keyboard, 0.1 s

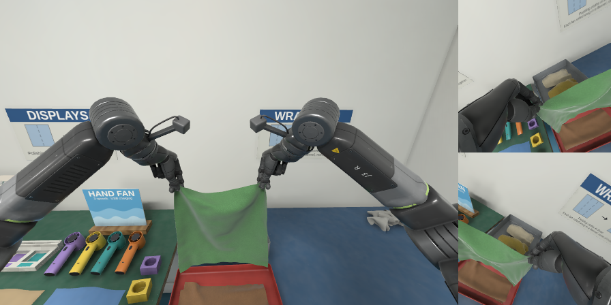R 99 227 403, -20 98 -2, -7 0 100, 0, tips 18 48 124, 24 55 127, 5 39 119, -10 42 56, -22 42 51. L -142 228 387, 21 98 2, 6 0 -100, 0, tips 17 -49 122, 26 -53 126, 5 -36 118, -10 -43 56, -22 -42 51. Base. Head -3 16. Camera 1431, 0 31 95, 100 -1 0

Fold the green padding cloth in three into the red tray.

R> d1 L> d1 B 0 2 0.0
